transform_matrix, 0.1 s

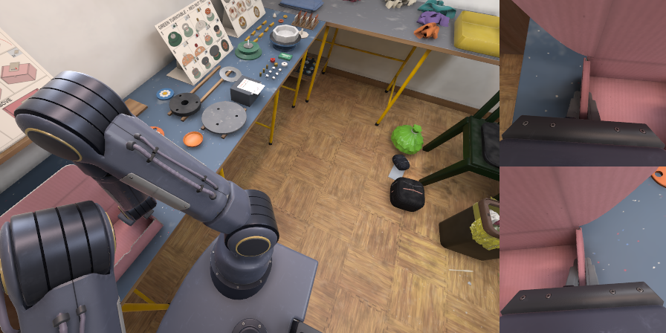R 463 -164 35, 51 -7 -85, -13 -99 1, 8. L 489 54 25, 50 -7 -86, -13 -99 1, 9. Base. Head -66 57. Camera 0 -65 730, 22 -50 -84, -91 -41 0
right matrix: 0.848 -0.127 0.514 0.463 -0.104 -0.992 -0.074 -0.164 0.519 0.009 -0.854 0.035; gripper: 0.008
left matrix: 0.854 -0.130 0.504 0.489 -0.107 -0.991 -0.074 0.054 0.509 0.009 -0.861 0.025; gripper: 0.009
base: 0.000 0.000 0.000
head: -1.151 0.993

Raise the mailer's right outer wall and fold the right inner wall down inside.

right matrix: 0.853 -0.127 0.507 0.461 -0.111 -0.992 -0.063 -0.164 0.511 -0.002 -0.860 0.025
left matrix: 0.840 -0.128 0.528 0.490 -0.105 -0.992 -0.072 0.056 0.533 0.005 -0.846 0.019; gripper: 0.000
